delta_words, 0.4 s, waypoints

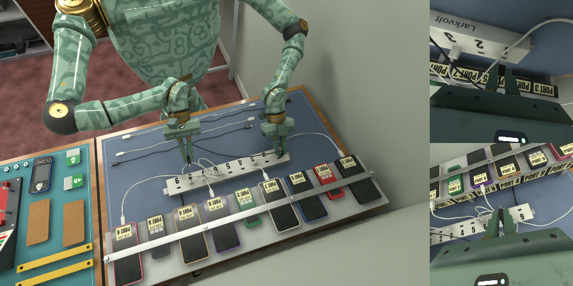R -94 659 300, 15 70 -70, -98 0 -22, 11. L 239 759 367, 20 71 -67, 96 1 29, 15. Base. Camera 832, -1 88 47, 100 1 0

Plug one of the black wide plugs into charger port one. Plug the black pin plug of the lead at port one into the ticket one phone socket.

R right 0 close 11 L down 9 away 1 close 14 B500500500
